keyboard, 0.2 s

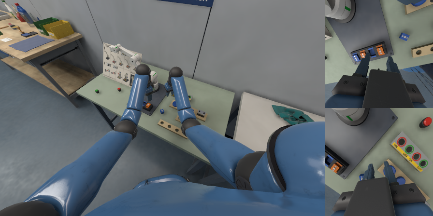R 55 621 605, -10 97 23, 91 0 41, 31. L -101 588 546, 0 99 11, 51 9 -85, 48. Base. Camera 1507, 0 80 60, 100 0 0

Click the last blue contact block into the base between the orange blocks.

R> d28 r2 w10 q8 L> d37 f27 s13 k2 e4
